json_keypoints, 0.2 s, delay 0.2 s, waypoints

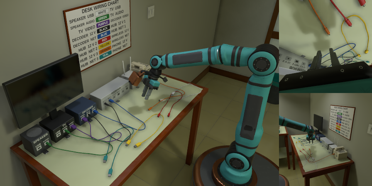R 577 -304 98, 36 16 -92, -42 91 0, 27. Base. Camera 723 928 915, -8 -84 -54, -100 9 0
{"arm": {"points": [533.3, -324.2, 207.7, 586.6, -325.7, 97.7, 567.2, -283.2, 97.6]}, "base": [0.0, 0.0, 0.000]}

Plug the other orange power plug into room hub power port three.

{"arm": {"points": [516.1, -325.5, 194.9, 564.7, -318.2, 82.9, 537.2, -280.5, 83.2]}, "base": [0.7, 0.2, 0.000]}
